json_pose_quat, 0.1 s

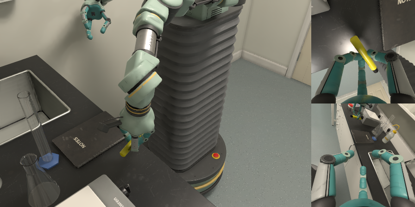R 436 -123 208, 52 75 -42, 82 -57 -1, 50, tips 0 -33 146, 28 16 147, -28 16 147. L 615 345 81, -4 -21 -98, 27 -94 19, 9, tips 0 19 146, 5 -8 142, -5 -8 141. Camera 930 786 648, -52 -58 -62, -74 67 -1
{"right": {"position": [0.436, -0.123, 0.208], "rotation": [0.253, -0.750, -0.386, -0.474], "gripper": 0.050, "thumb": [0.000, -0.033, 0.146], "index": [0.028, 0.016, 0.147], "middle": [-0.028, 0.016, 0.147]}, "left": {"position": [0.615, 0.345, 0.081], "rotation": [0.100, 0.985, 0.133, -0.033], "gripper": 0.009, "thumb": [0.000, 0.019, 0.146], "index": [0.005, -0.008, 0.142], "middle": [-0.005, -0.008, 0.141]}}

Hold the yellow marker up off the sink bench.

{"right": {"position": [0.459, -0.097, 0.206], "rotation": [0.251, -0.757, -0.392, -0.459], "thumb": [0.000, -0.033, 0.147], "index": [0.029, 0.016, 0.147], "middle": [-0.029, 0.016, 0.147]}, "left": {"position": [0.623, 0.313, 0.084], "rotation": [0.164, 0.961, 0.218, -0.051], "gripper": 0.031, "thumb": [0.000, -0.016, 0.121], "index": [-0.024, 0.014, 0.111], "middle": [0.024, 0.014, 0.112]}}
